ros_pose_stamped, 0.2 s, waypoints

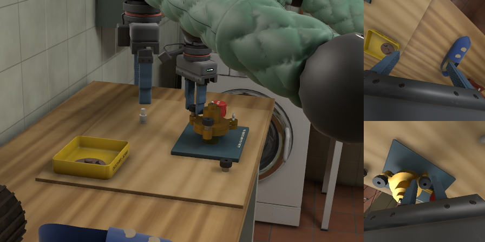R 606 -401 97, 0 0 -100, 42 -91 0, 34. L 764 -57 247, 0 0 -100, 0 100 0, 110. Camera 854 987 553, -15 -93 -33, -99 14 4
right_pose: {position: {x: 0.6057, y: -0.4009, z: 0.0965}, orientation: {x: 0.977, y: 0.213, z: -0.002, w: 0.001}}
right_gripper: {position: 0.0337}
left_pose: {position: {x: 0.7644, y: -0.0570, z: 0.2474}, orientation: {x: 0.000, y: -1.000, z: -0.001, w: 0.001}}
left_gripper: {position: 0.1100}

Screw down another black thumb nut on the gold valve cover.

right_pose: {position: {x: 0.6065, y: -0.4007, z: 0.0966}, orientation: {x: 1.000, y: 0.022, z: -0.003, w: 0.000}}
right_gripper: {position: 0.0177}
